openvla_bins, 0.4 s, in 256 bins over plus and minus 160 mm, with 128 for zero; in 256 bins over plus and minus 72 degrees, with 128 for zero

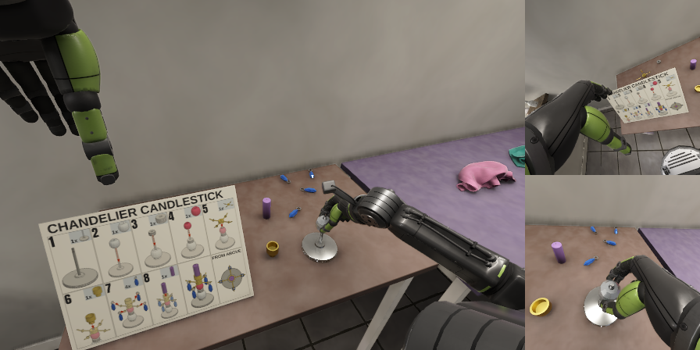R 175 132 701, -38 68 63, 28 -56 78, 37, tips 16 20 124, 24 71 126, 6 72 126, -10 43 56, -22 42 51. L -159 -32 238, 0 82 57, 59 47 -66, 96, tips 15 12 123, 21 -106 124, 4 -106 125, -13 -107 122, -28 -104 102. Base. Camera 624, 0 -82 -58

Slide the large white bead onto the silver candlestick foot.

127 161 151 128 128 128 58 128 126 128 128 129 128 128 129 128 128 128 128 128 128 128 128 128 128 128 128 128 255 128 128 128 128 128 128 128 128 128 128 128 128 128 128 128 128 128 128
